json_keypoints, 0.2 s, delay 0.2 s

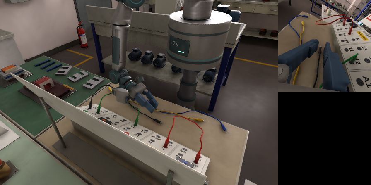R 511 167 865, -10 93 -36, 98 16 14, 20. Camera 917 609 1418, -48 -64 -60, -78 62 -4
{"arm": {"points": [523.2, 55.9, 907.5, 491.6, 164.1, 862.0, 530.2, 170.5, 867.4]}}

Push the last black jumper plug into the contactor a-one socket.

{"arm": {"points": [524.0, 58.0, 893.1, 495.3, 167.8, 849.5, 534.1, 173.0, 854.8]}}
